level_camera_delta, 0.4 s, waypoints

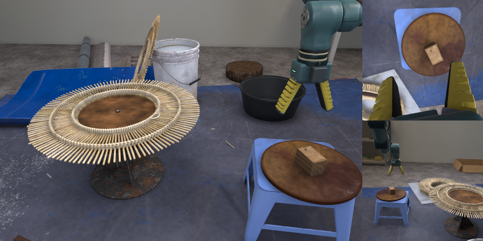R 309 365 648, 1 100 -6, 100 0 7, 92. Base. Camera 778, -2 51 86, 100 3 0

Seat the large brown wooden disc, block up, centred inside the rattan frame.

R542596496493477500500
